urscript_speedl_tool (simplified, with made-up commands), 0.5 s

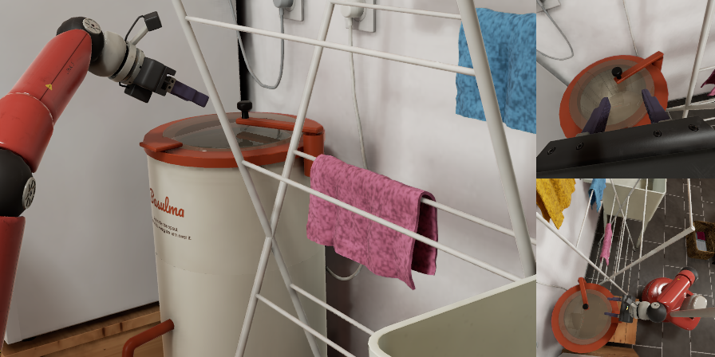R -144 321 1523, 74 52 43, 50 0 -86, 56. Camera 1215, -1 30 95, 100 4 0

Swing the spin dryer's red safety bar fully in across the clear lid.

speedl(in_tool([-0.001, 0.000, -0.003, 0.01, -0.01, 0.00]), a=5)
rq_move(126)
